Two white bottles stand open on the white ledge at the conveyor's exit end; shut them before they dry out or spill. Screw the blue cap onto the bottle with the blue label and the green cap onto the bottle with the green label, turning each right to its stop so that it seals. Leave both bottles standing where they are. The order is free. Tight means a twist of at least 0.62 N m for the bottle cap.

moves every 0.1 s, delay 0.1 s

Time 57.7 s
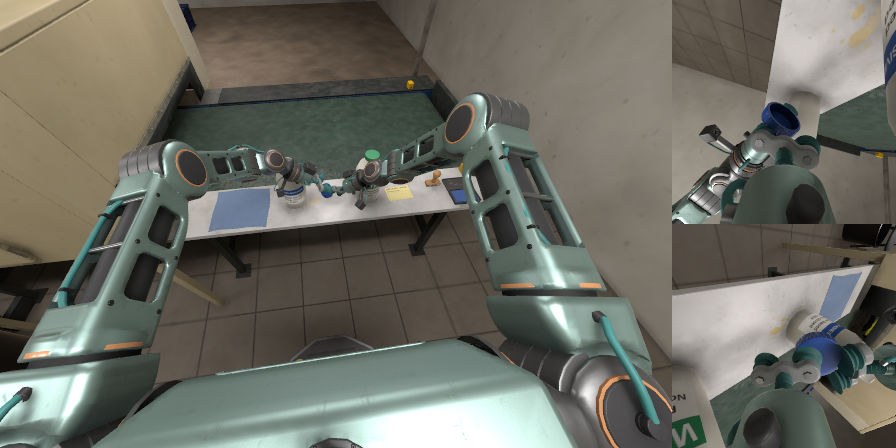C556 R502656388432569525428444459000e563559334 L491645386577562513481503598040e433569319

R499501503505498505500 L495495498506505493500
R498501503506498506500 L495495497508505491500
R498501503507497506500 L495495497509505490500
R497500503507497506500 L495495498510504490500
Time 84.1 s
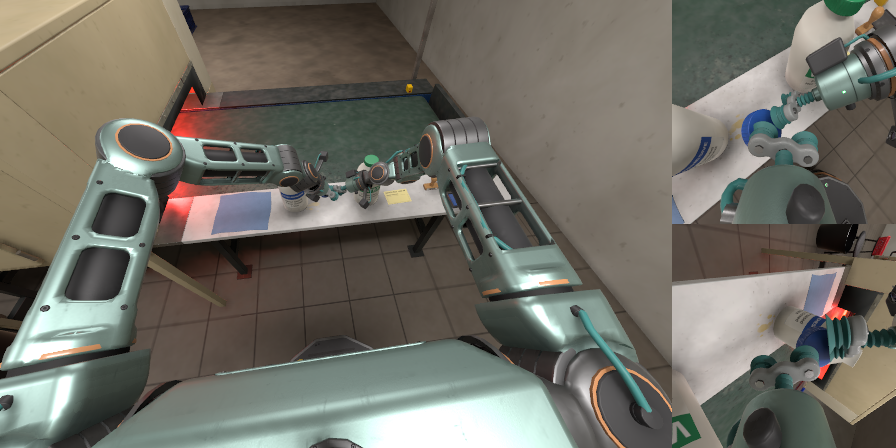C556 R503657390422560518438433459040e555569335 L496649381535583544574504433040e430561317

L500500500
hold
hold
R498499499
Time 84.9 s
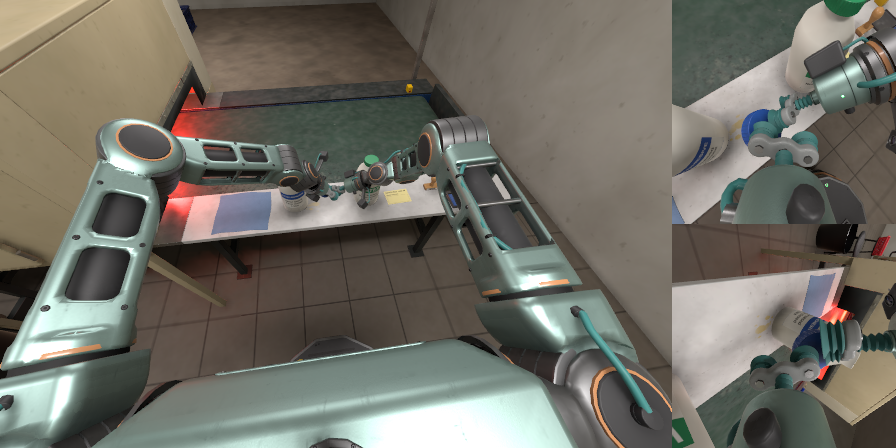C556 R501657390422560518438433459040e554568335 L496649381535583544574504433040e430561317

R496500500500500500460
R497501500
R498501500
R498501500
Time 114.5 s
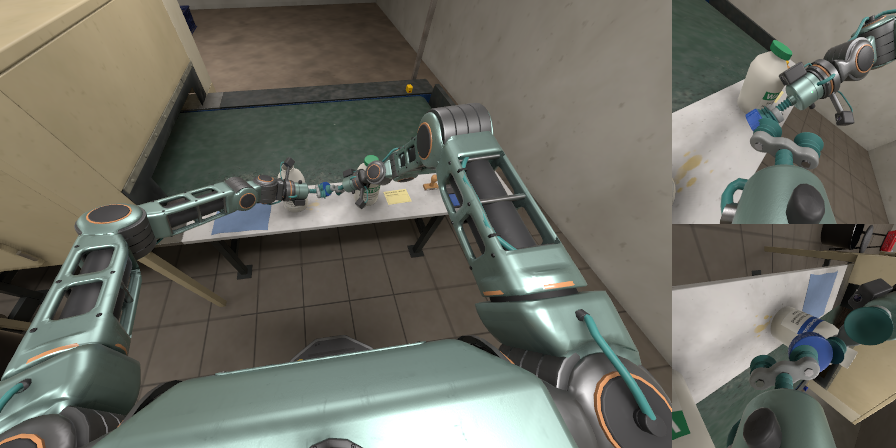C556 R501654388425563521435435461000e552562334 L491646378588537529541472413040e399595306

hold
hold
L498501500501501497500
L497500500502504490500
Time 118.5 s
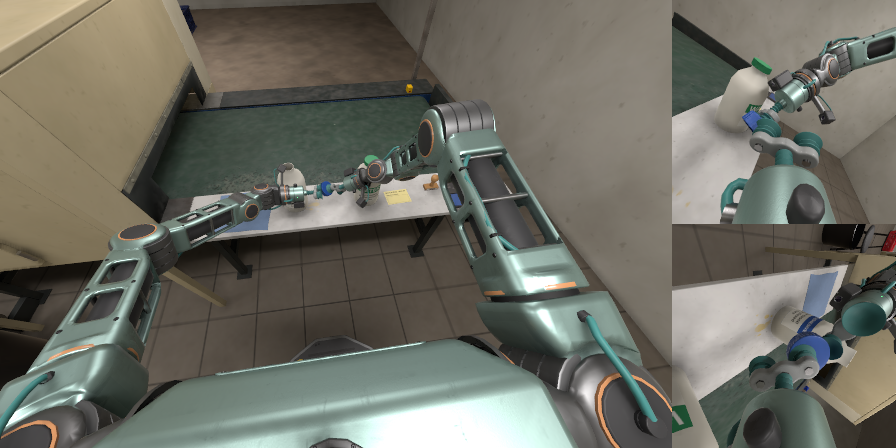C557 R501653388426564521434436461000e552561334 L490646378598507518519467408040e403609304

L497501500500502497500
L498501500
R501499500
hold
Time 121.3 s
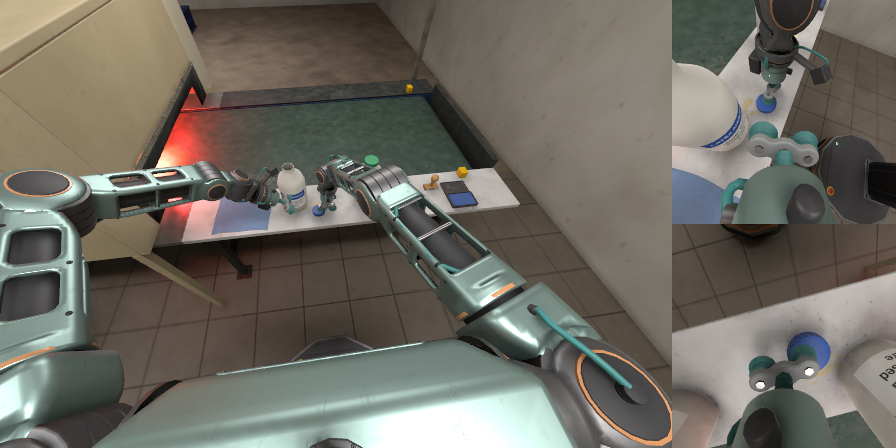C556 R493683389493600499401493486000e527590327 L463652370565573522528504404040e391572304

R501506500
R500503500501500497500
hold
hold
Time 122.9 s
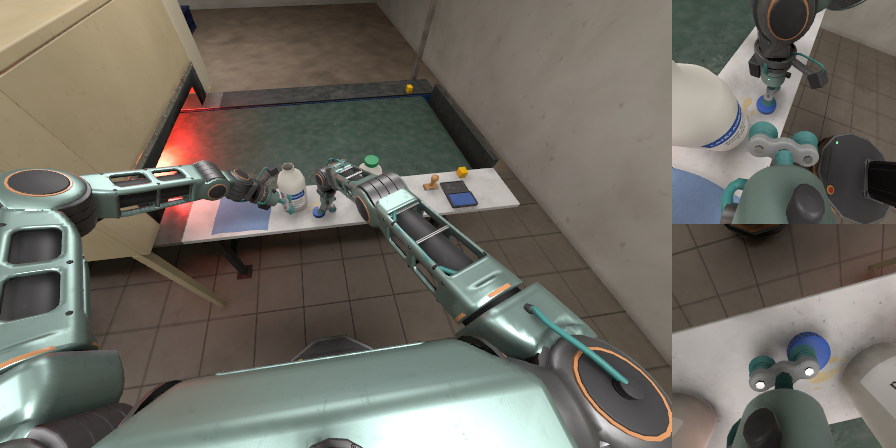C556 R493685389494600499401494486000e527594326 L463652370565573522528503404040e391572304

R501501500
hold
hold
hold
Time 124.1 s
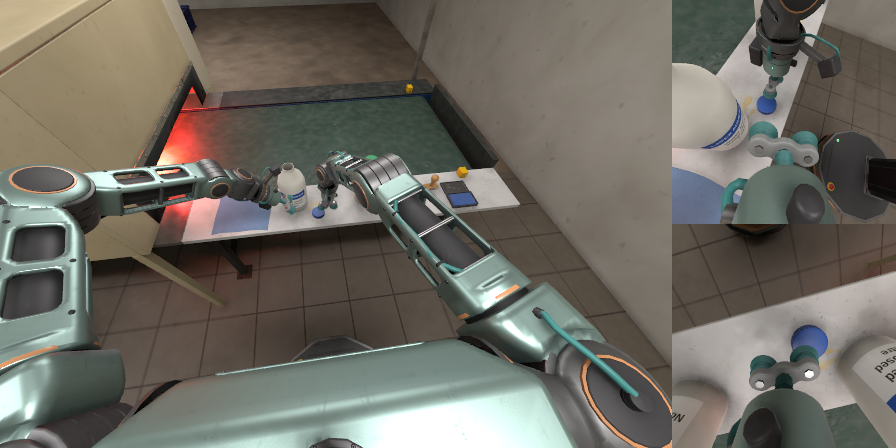C557 R495677388495600503401495488040e525583326 L464653370562576520527504404040e393571305

R533466488514510500500e494429490 L516510505497504519500
R537464486515513504500e513430493 L518513506496505522500
R537465485515515508500e532437498 L519514507495504522500
R538466485514516513500e549446502 L522518509495504521500
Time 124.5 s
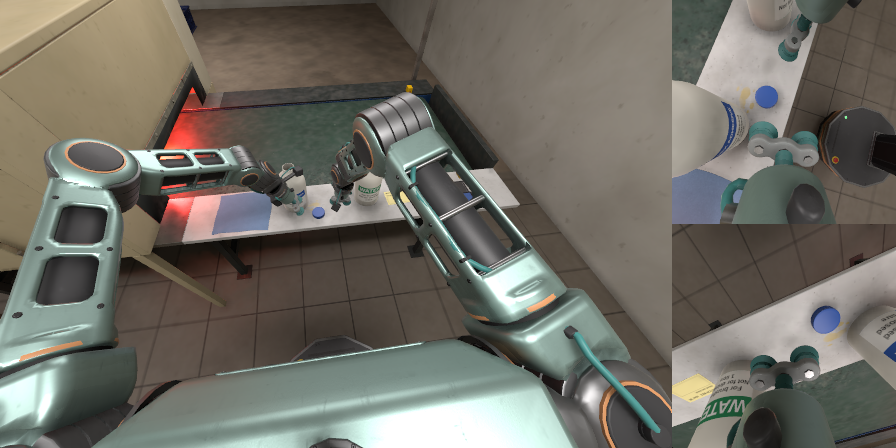C556 R509663384493597525400492503040e523554323 L471658373539591513521505402040e411566314

R537466485513516518500e556454501 L523520512495505521500
R537468485513516521500e558463499 L523523514495506519500
R536469486512516523500e559471497 L522524514496505516500
R531473488510514521500 L518522512497504513500
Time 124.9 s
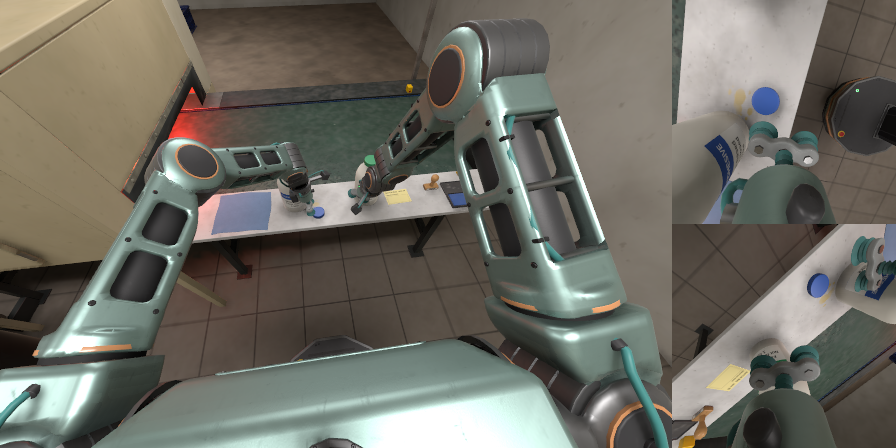C557 R524649377477585547409464522040e545534323 L479666378513599504513502401040e441570319

R524479490507510517500 L515517510498503510500
R515486494504506512500 L510510507499502506500
R508492497502503507500 L506506504499502503500
R503497499
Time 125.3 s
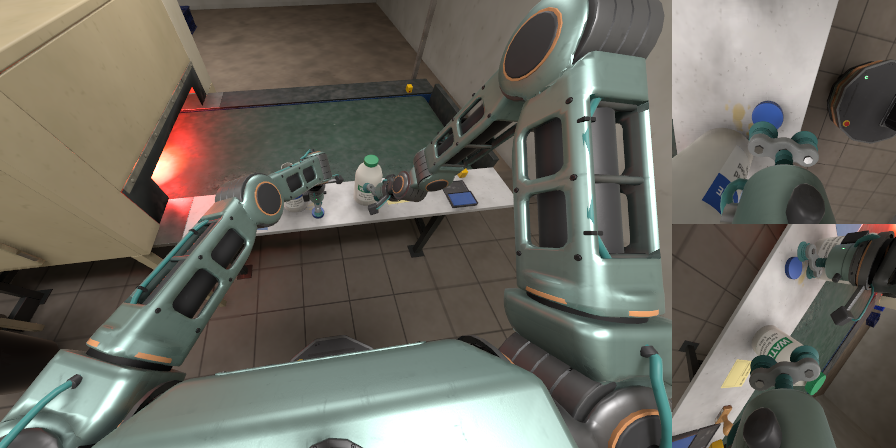C556 R533641374466574558423442529040e564528322 L485672382501600500509500400040e463584316

hold
hold
hold
hold
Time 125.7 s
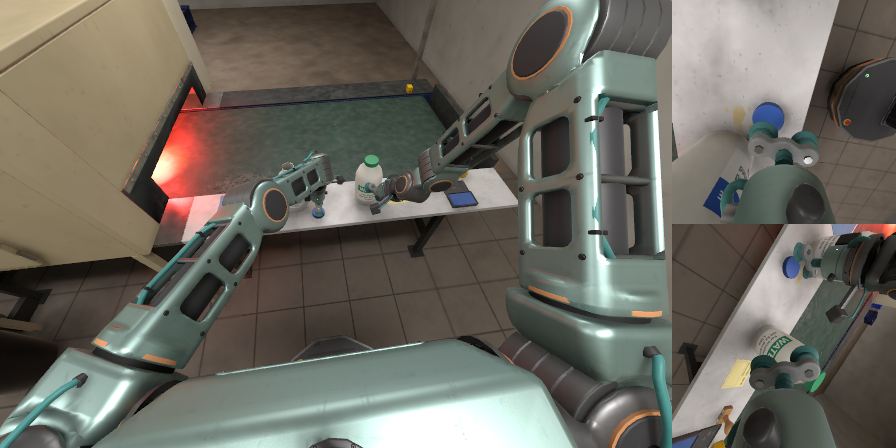C556 R534640374465574558424442529040e567528322 L485673383501600500508500400040e466587315

hold
hold
hold
hold
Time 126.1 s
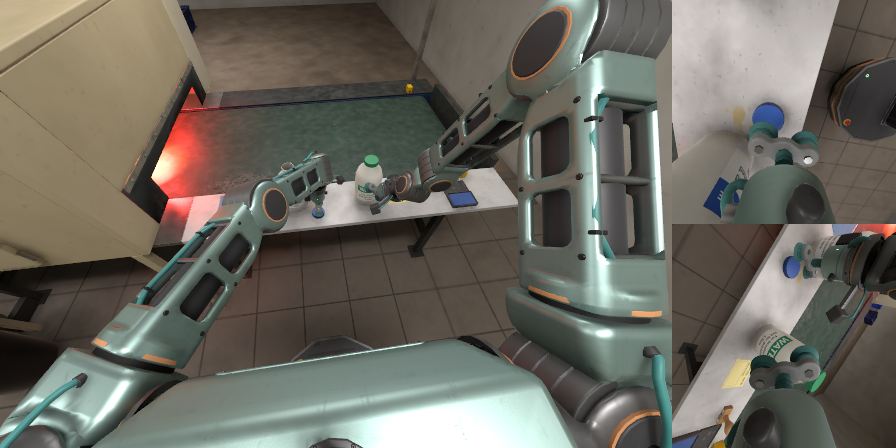C556 R534640374465574558424442529040e567528322 L485673383501600500508500400040e466587315

Re499502496 L498511499
L496521499
L496524500
R499499501 L497519501
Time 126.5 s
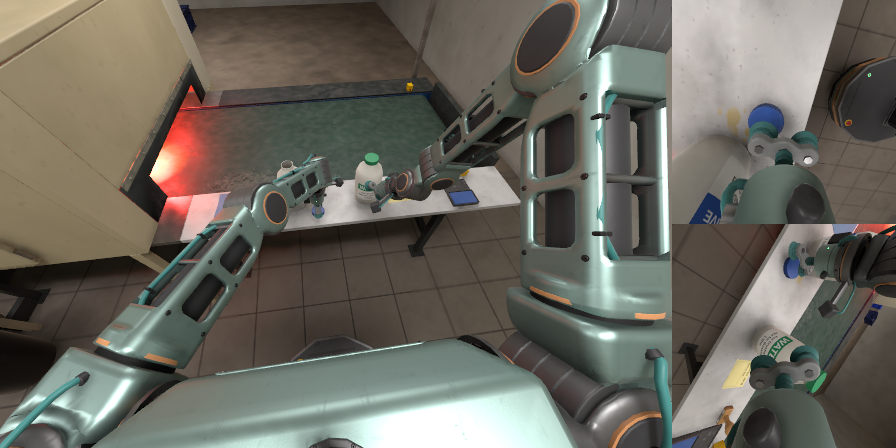C557 R534638374465574558424442529040e566526321 L484676382501600500508500400040e465589315

L499516499
L499511500501500500460
L500507500
L500505500
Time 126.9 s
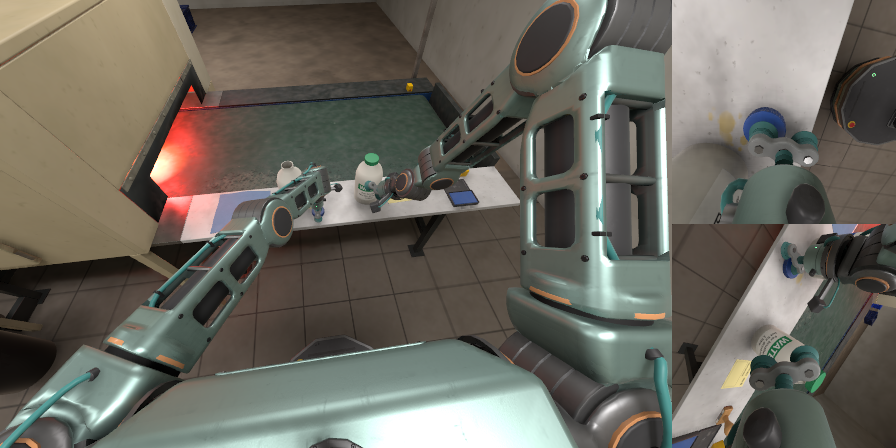C556 R534639374465574558424442529040e566526321 L484682382501600500508500400040e467597313

L500503500
hold
hold
hold
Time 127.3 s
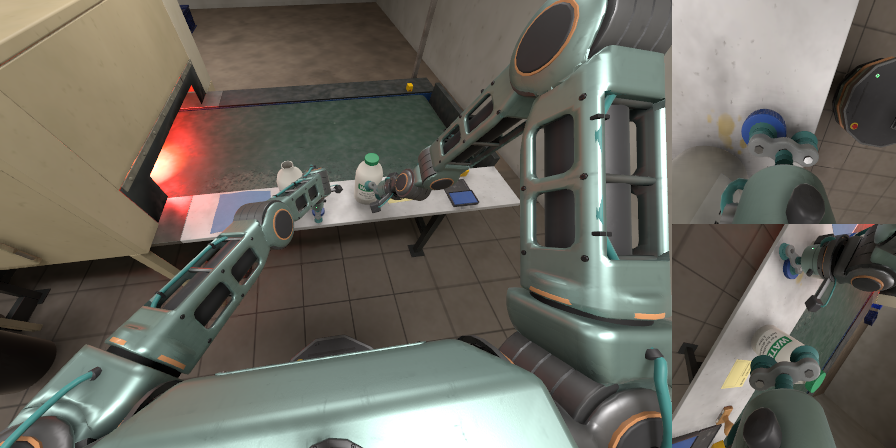C556 R534639374465574558424442529040e566526321 L484684383500600502508502400000e467598312

hold
hold
hold
hold
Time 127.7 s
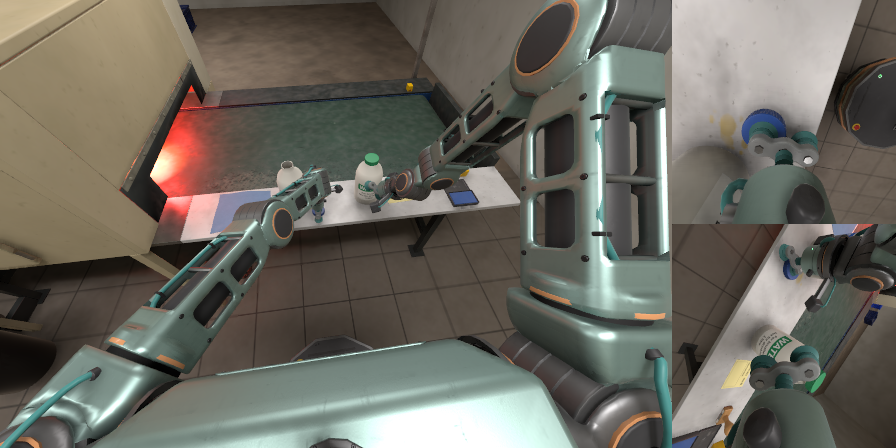C556 R534639374465574558424442529040e566526321 L484684383500600503508503400000e467598313

L498499496
L498499494
hold
L498498496
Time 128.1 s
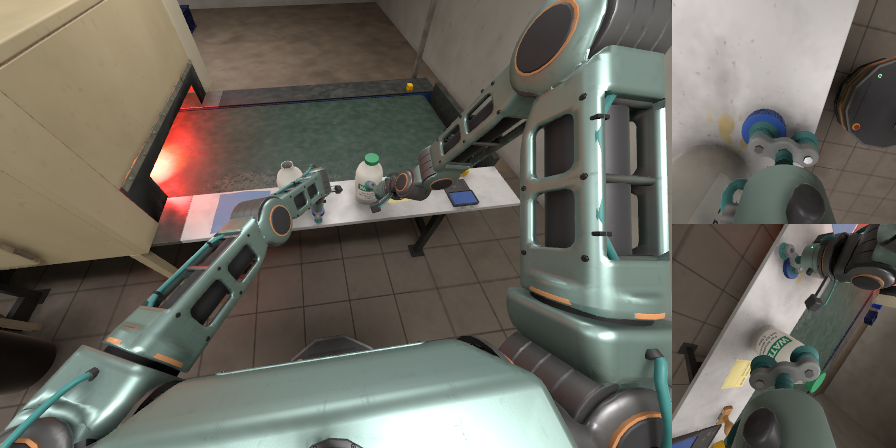C556 R534639374465574558424442529040e566526321 L484684382500600503508503400000e466596313

hold
hold
L499488497
L499475498497499500500
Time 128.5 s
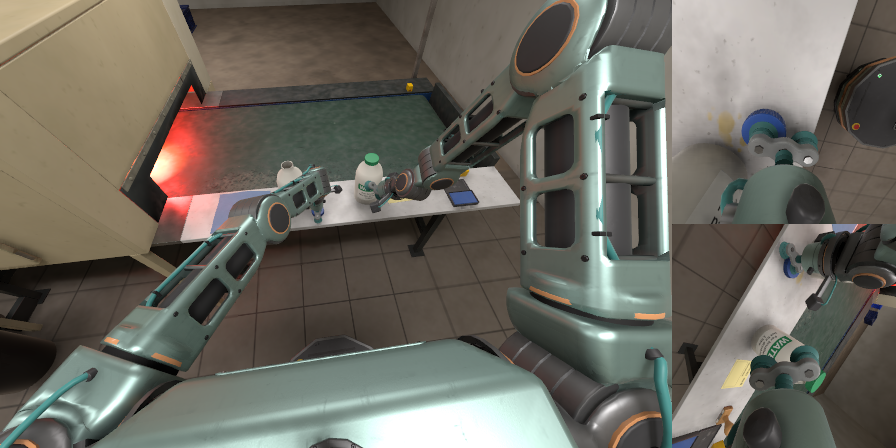C556 R534639374465574558424442529040e566526321 L483683382500600503508503400000e465595314

L498461498
R498500500501501501500 L498454497496498500500
R489504500503503504500 L497449497496494500500
R477508501506504509500 L495449497496490500500
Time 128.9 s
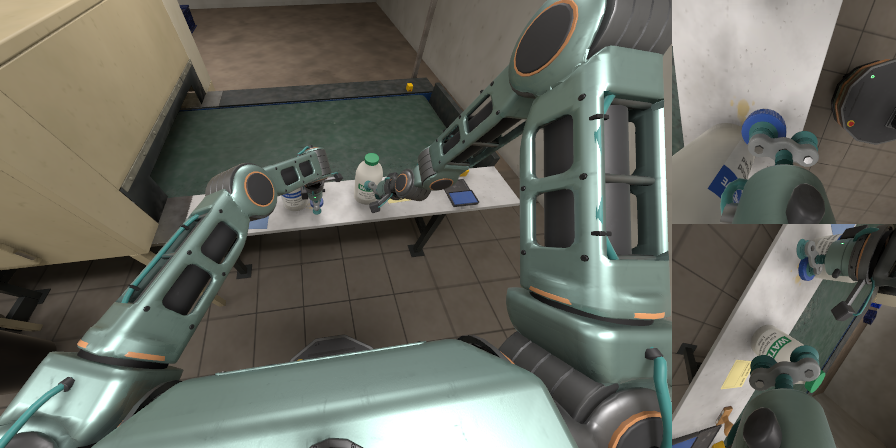C556 R533639374465573559425440529040e566526321 L483666382500600504510503401000e461580317

R463513502509506514500 L493449498496488499500
R453516503512508518500 L493450498496486499500
R449518503512508521500 L492450498496484500500
R449518503512507522500 L491451499496483500500
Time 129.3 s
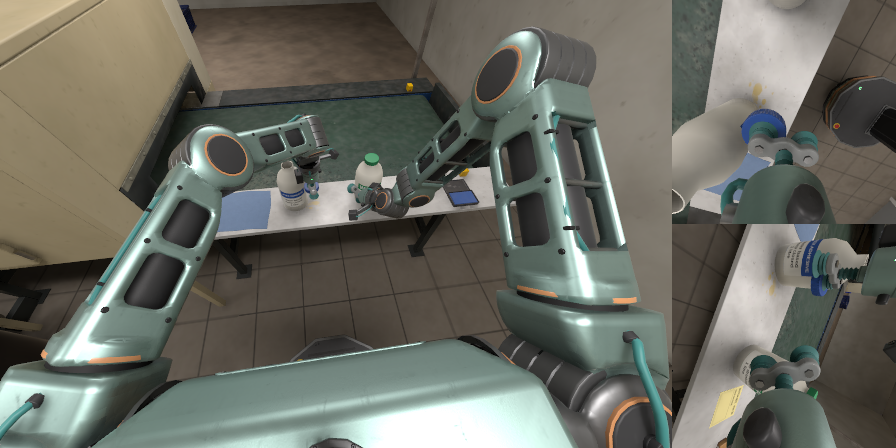C556 R517644375457555572442422526040e563538327 L481644382500600504529503404000e455563317

R449520502512506521500 L488452504496480499500
R450522503511505520500 L484456509496476499500
R450524504510503520500 L475470518497471499500
R451526504510502519500 L470485527497468499500
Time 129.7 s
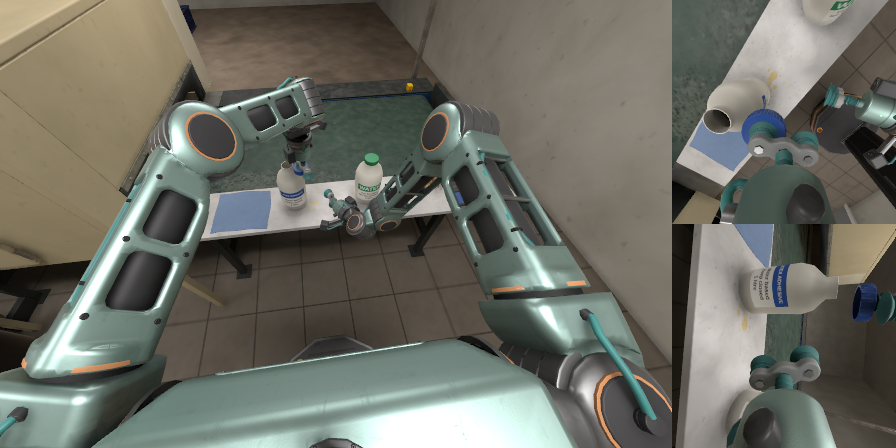C556 R495653377451529582470406516040e554562334 L475625385499600503557503418000e455553315

R451527505509502518500 L472495528498472498500
R453525507508501517500 L479499523499479498500
R462518511507500512500 L485501514498487498500
R472510514504500507500 L491502506498493498500
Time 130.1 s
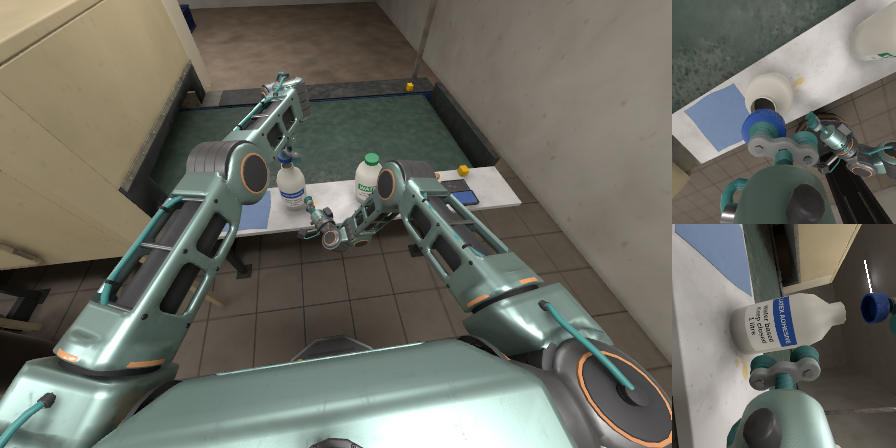C557 R476664379448507585495400504040e538588331 L465622395498600502583503445000e461566316

R484503513502500503500 L496504502
R493501509 L500507500498499497500e495501501
R497500505 L501507499498500496500e495497501
Re499499501 L499505499e494496501
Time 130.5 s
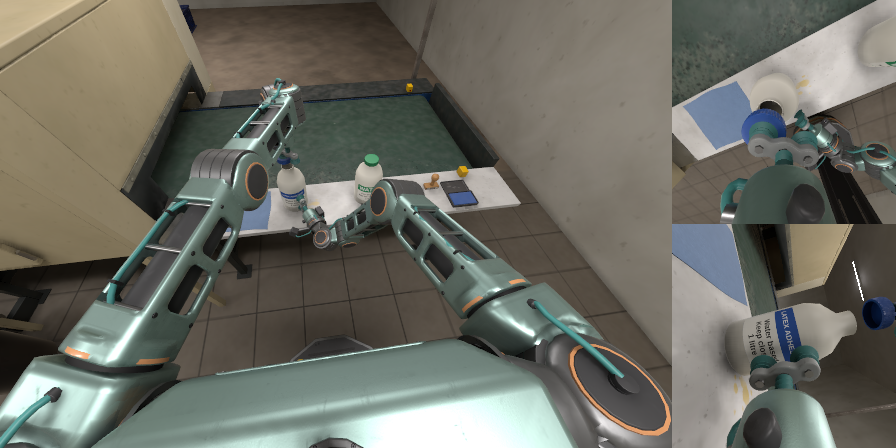C557 R470667384448502586499400502040e535600328 L464626397498600501586502448000e460572317

L499505498498500496500e495499500
Re501499504 Le497500500
Re501498504
hold
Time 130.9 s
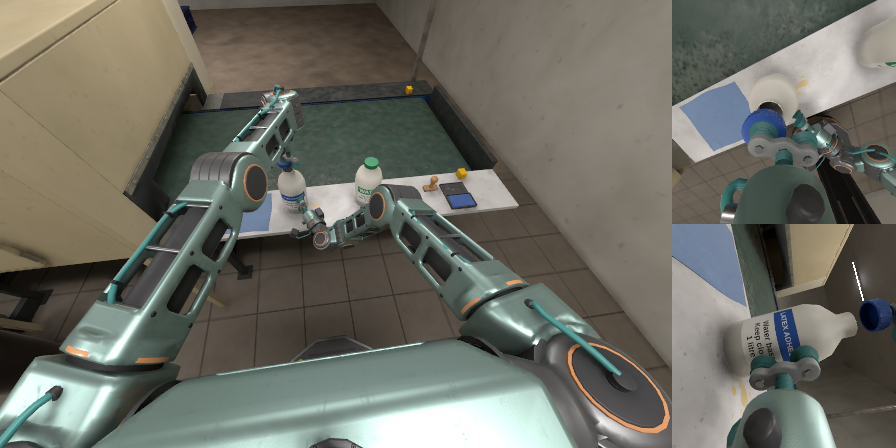C556 R470669384448502586498400502040e535601327 L464629397500600501586501448000e459572317

hold
L499498499498500497500
hold
hold
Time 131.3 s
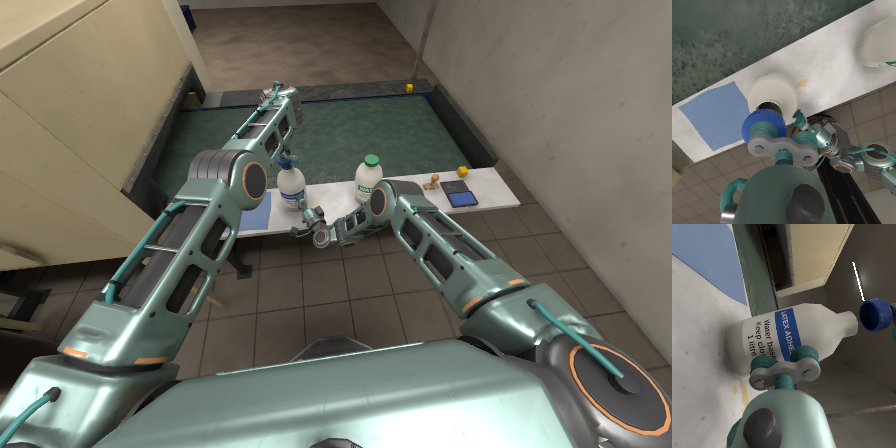C556 R470667384448502586499400502040e535599328 L463627397500600500586500448000e459571317

hold
hold
hold
L501500500
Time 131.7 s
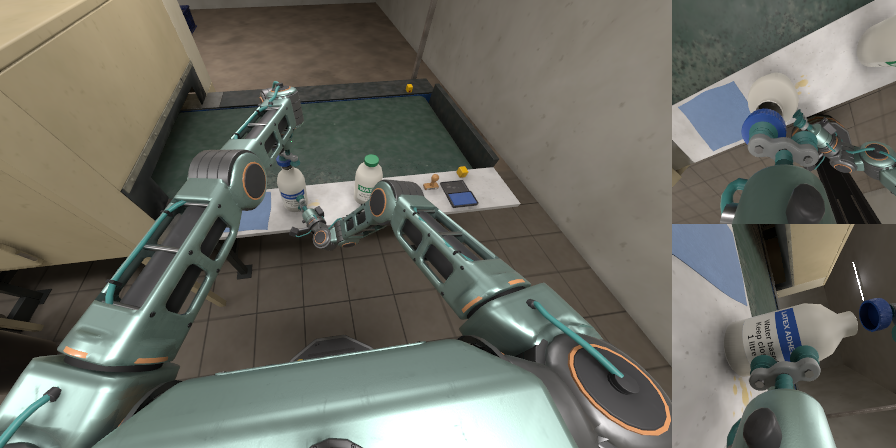C556 R470667384448502586499400502040e535599328 L463627397500600500586500448000e459571317

hold
L501501500
hold
hold
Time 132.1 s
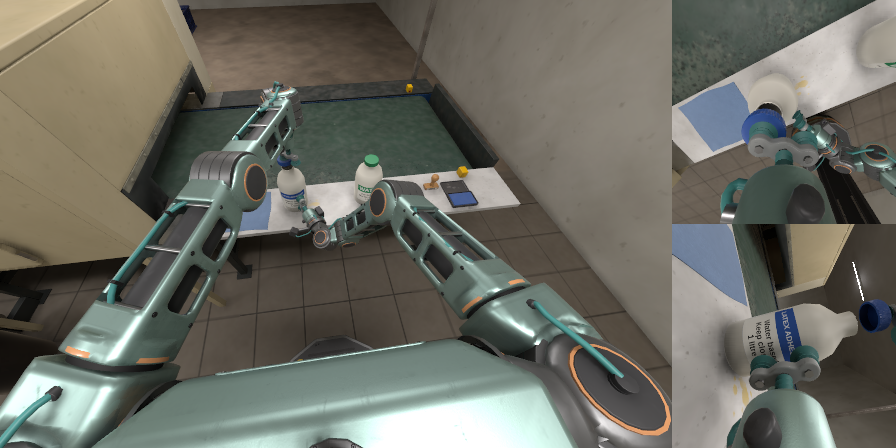C556 R470667384448502586499400502040e535599328 L464627397500600500586500448000e459572317

hold
L501505500
L501511502
L501514502
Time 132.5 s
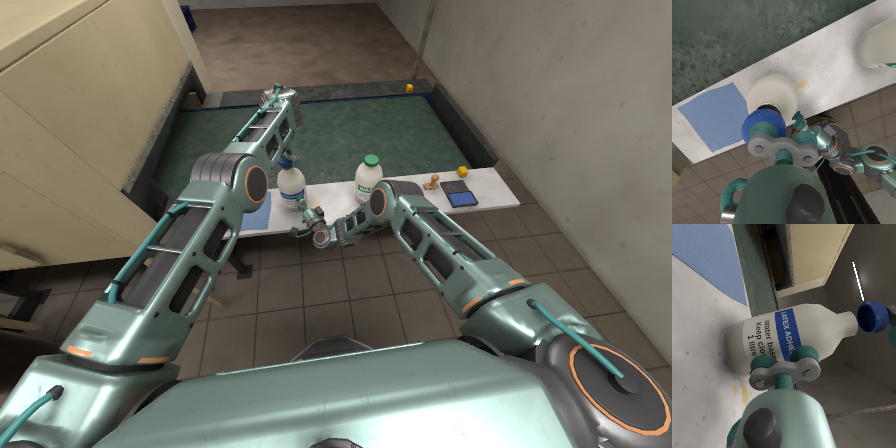C556 R470667385448502586499400502040e535599328 L464629398500600500586500448000e459573318

L500512501
L500508500e498500500
Re501500503 L500503499e498495500
Re502500504 Le498496500
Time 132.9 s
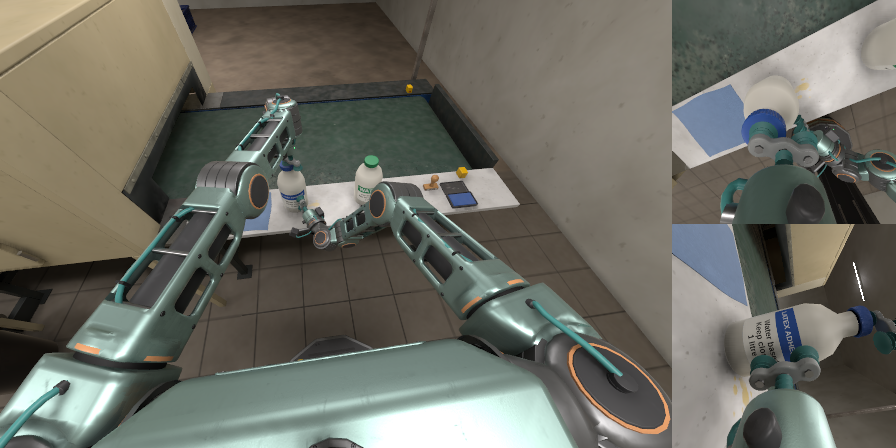C557 R470669384448502586499400502040e535601327 L464635398500600500586500448000e459579317

Re502501506
Re502499506 L500500500
Re502499506
Re502500506
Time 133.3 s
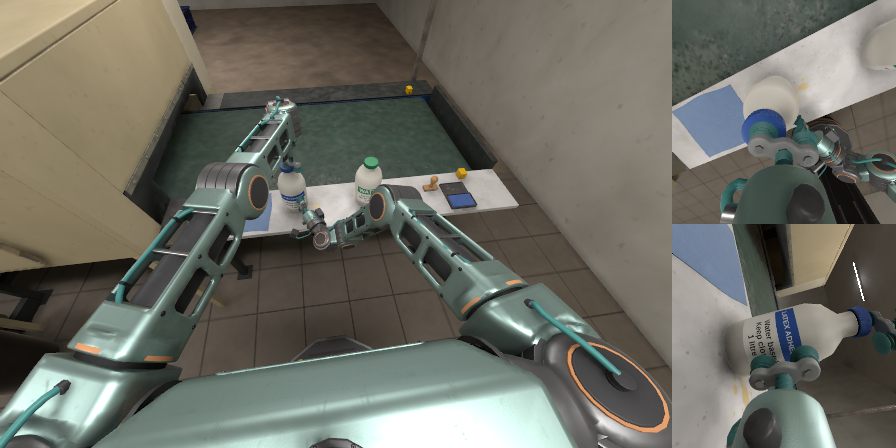C557 R470669384448502586498400502040e535602327 L464636399500600500586500448000e458578317

Re501500506
hold
hold
hold
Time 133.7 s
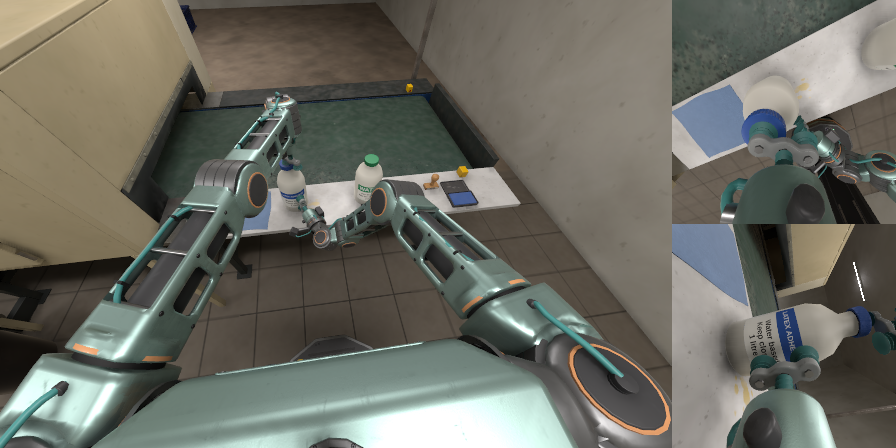C557 R470666384448502586499400502040e536599328 L464633399500600501586500448000e458577317

hold
hold
L500500498
hold
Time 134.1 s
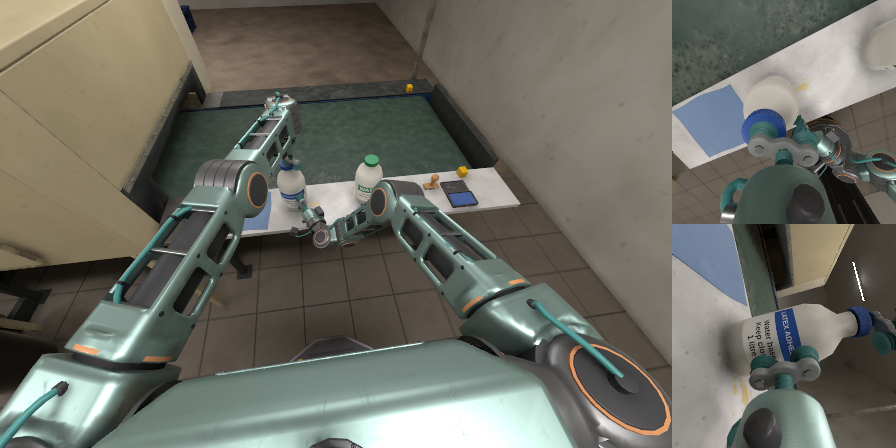C556 R470667385448502586498400502040e536599328 L464633399500600500586500448000e458576318

L500500498
hold
hold
hold
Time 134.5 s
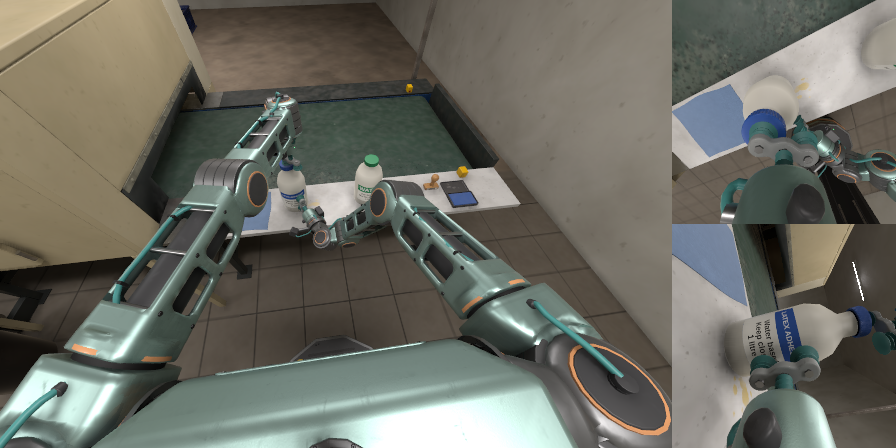C556 R470667384448502586499400502040e536599328 L464633398500600500586500448000e458576318

L500501499
L500502499
L500502498e497489500
L500502498e497488500
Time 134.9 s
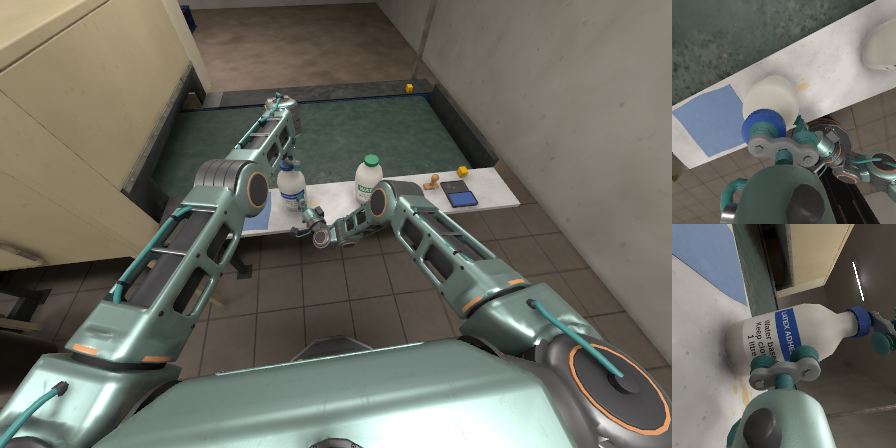C557 R470667384448502586499400502040e536600328 L464634398500600500586500448000e458577317

Re501500502 Le498495500
Re502501505
Re502500508 L500501500500500500530
Re502499508 L500500500
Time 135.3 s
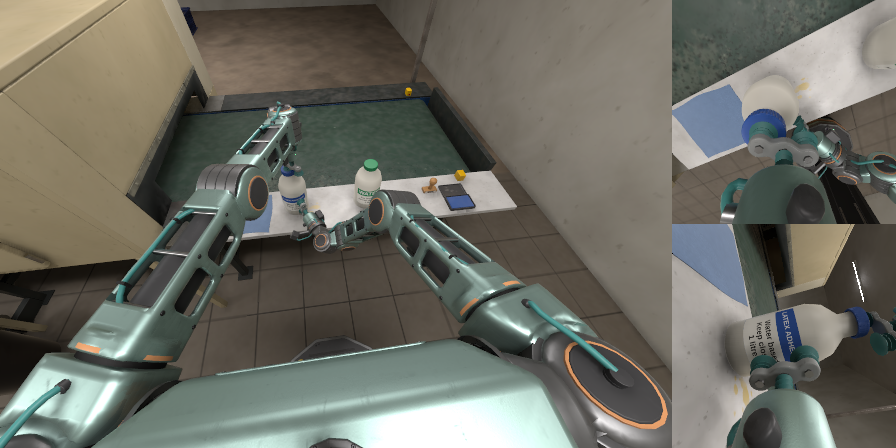C556 R470672384448502586498400502040e535605326 L464639398499600501586501448000e458579318

Re502499507
Re502499507
Re502499507
Re502499507
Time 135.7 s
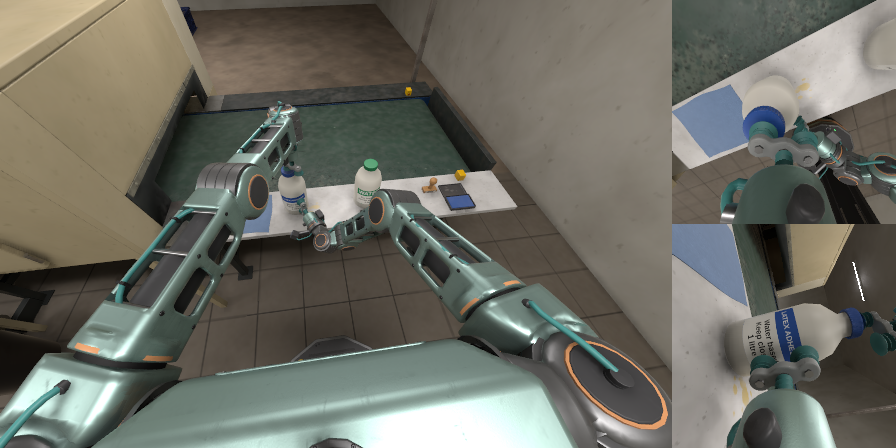C556 R470672384448502586498400502040e535604326 L464639398499600501586501448040e458578318

Re502500507
Re502500507
Re502500507
Re502500507
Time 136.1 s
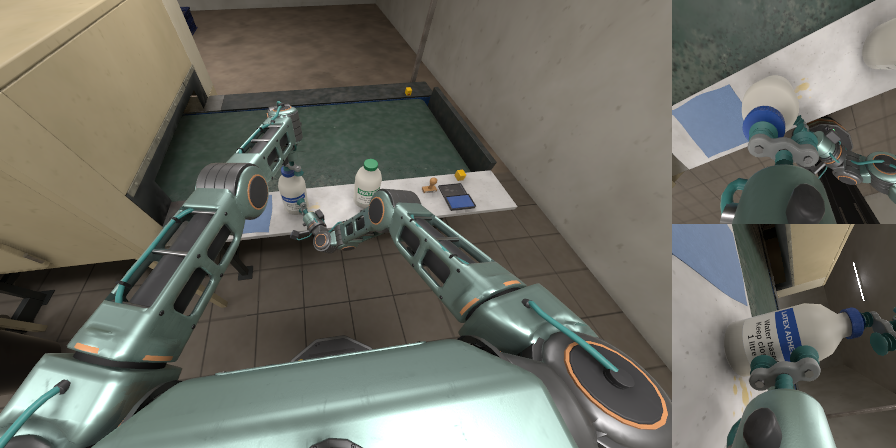C556 R470672384448502586498400502040e535604326 L464639398500600501586501448040e458578318

Re502500507
Re502500507
Re502500507
Re502500507 L500499500
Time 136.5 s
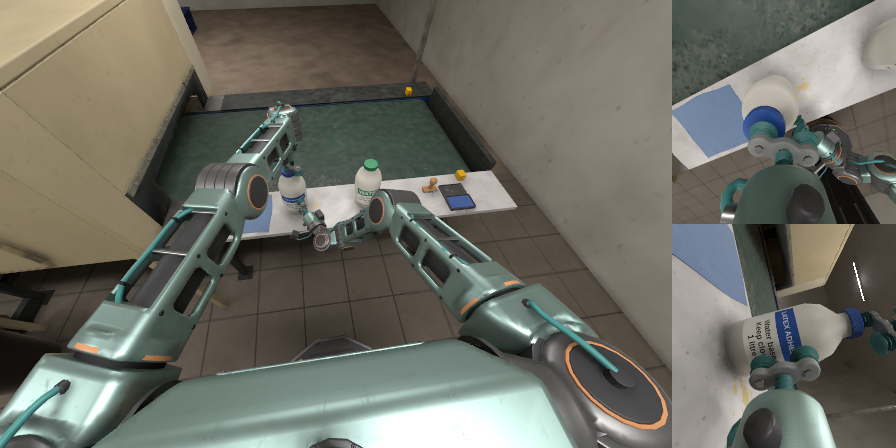C557 R470672384448502586498400502040e535604326 L464639398500600501586501448040e458578318

Re502500507 L500499501
Re502500507
Re502500507
Re502500507
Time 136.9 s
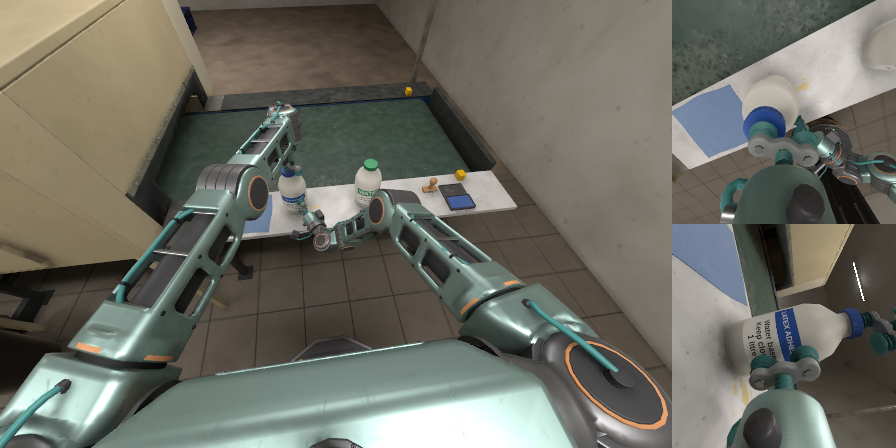C556 R470672384448502586498400502040e535604326 L464639398500600500586501448040e458579318

Re502500507
hold
hold
R498500504
